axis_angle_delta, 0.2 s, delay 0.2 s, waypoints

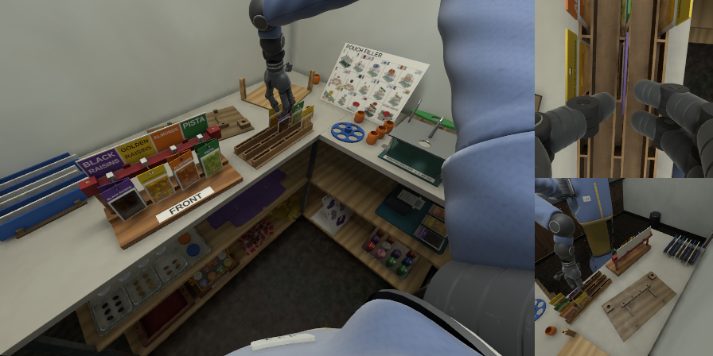R 900 -342 156, 8 -18 -98, -90 -44 0, 14, tips 0 -19 176, 15 17 178, -15 18 178. Base. Camera 133 -31 634, 64 -21 -74, -32 -95 0

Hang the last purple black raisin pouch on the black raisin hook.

position: 0.0 0.0 -1.2; rotation: -0.14 0.19 0.97 0.6; gripper: 1.4; thumb: 0.0 0.0 0.0; index: 0.0 0.0 0.0; middle: 0.0 0.0 0.0
base: 0.0 0.0 0.0
